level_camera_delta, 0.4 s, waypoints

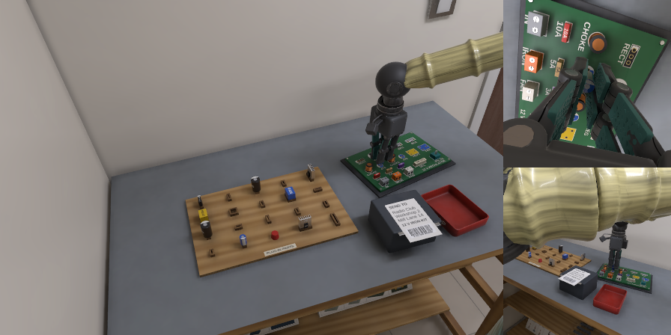R 303 707 834, 1 100 0, -42 0 91, 11. Base. Camera 766, -6 65 75, 100 9 0

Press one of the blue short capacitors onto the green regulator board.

R499503499500497500490 B500500500
